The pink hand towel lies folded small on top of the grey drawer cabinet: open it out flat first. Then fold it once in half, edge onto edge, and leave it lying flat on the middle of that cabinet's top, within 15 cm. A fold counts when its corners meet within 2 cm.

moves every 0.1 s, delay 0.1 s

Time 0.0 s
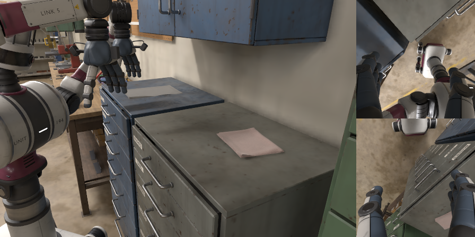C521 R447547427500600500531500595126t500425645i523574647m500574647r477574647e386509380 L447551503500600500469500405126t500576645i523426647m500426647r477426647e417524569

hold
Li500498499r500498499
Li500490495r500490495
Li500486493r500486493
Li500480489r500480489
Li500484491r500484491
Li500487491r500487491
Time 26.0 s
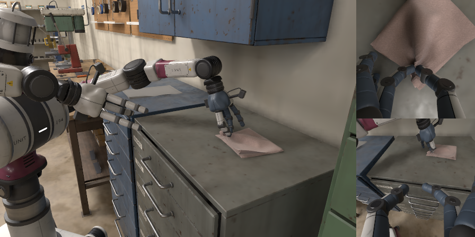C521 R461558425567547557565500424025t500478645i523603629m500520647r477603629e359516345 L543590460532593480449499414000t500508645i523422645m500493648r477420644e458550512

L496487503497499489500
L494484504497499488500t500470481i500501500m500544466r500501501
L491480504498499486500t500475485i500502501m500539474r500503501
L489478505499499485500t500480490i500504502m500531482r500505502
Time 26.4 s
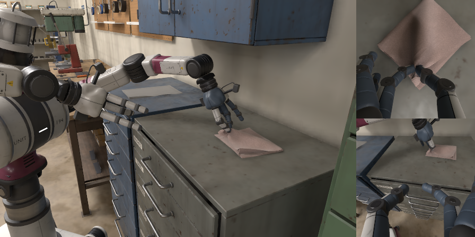C521 R461558425567547557565500424025t500478645i523603629m500520647r477603629e359516345 L542585461546586478451504413000t500508645i523422645m500493648r477422645e456545524

L486476507499499484500t500483491i500502501m500527485r500503501
L485476508499499485500i500500501r500500501
L486480507499499487500i500498499r500498499
L490485505500499490500
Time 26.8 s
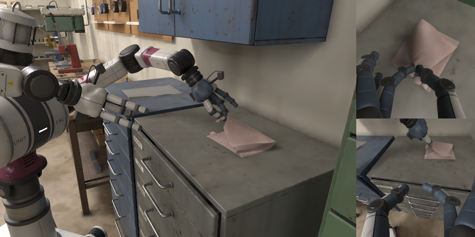C521 R461558425567547557565500424025t500478645i523603629m500520647r477603629e359516345 L537575463564573478454514412000t500509646i523425646m500493648r477425646e449537537

L495492502500499495500r500499499
hold
L500500500i500499500r500499500
hold
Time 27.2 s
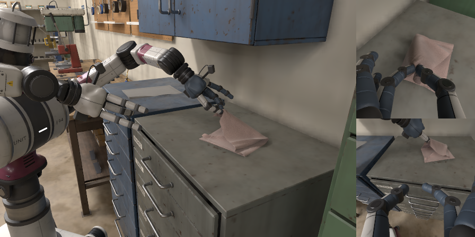C521 R462558425567547557565500424025t500478645i523603629m500520647r477603629e359516345 L535571465571567479457518411000t500509646i523423645m500493648r477423645e446535541

hold
hold
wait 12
R499499503501500500500 L488491503500499498500
R498498505501500499500 L476482506499497497500
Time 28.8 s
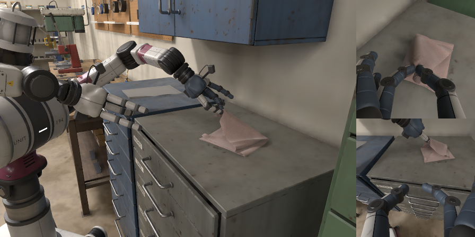C521 R462558425567547557565500424025t500478645i523603629m500520647r477603629e359516345 L533570465572567479458518411000t500509646i523422645m500493648r477423645e446534542

R497497507501499498500 L466475509498496496500
R497498507502499498500 L462474510498496496500
R497499507502499499500 L460473510498496496500t500481490m500529483
R497497508502499498500 L459471510498496496500t500478488m500534479
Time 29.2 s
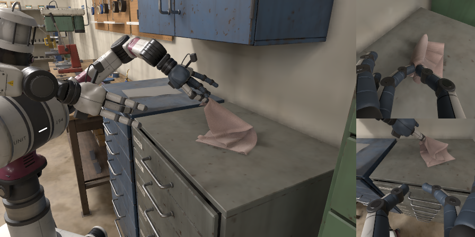C521 R460557428568544559566501424025t500478645i523603629m500520647r477603629e359515346 L518559469577561482464518408000t500509646i523422645m500493648r477423645e437528551

R496496509502499498500 L459468511497495497500t500475486m500538475
R496497509502499498500 L460467510497495497500t500472483m500541470e484494514
R496498509502499498500 L465467509498495498500t500470481m500544466e492501512
R497497510502498498500 L471468508498495499500t500467478m500547461e496501507
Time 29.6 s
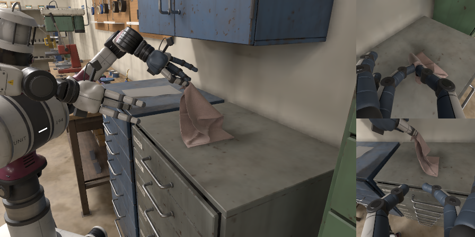C521 R459556431568541561567501425025t500478645i523603629m500520647r477603629e359514348 L503547472581556484470516406000t500508645i523422645m500493648r477423645e431525556

R496495510502498497500 L475466508497495500500e498499502
R495496510503499497500 L477463507497494501500e498496497
R495496512503499497500 L480460507496493501500e500494492
R495496514503498497500 L482458506496493502500e497490490
